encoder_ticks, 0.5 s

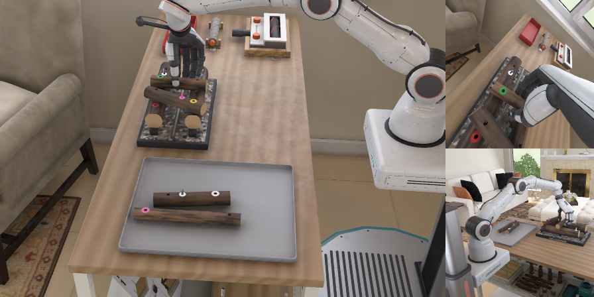R joints 12 53 53 -49 85 63, 773 -220 130, 0 24 -97, -5 -97 -24, 43, tips 22 35 176, 30 100 178, 5 99 178, -18 98 173, -39 100 155. Torso joints 527. Base. Camera 515 1390 1072, 5 -80 -60, -100 -8 2
2186,2654,2655,1490,3013,2769,43,22,35,176,30,100,178,5,99,178,-18,98,173,-39,100,155,527,0,0,2048

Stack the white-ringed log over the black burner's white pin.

2175,2623,2654,1474,3054,2752,47,22,32,176,30,101,178,5,100,178,-18,101,173,-39,104,155,527,0,0,2048
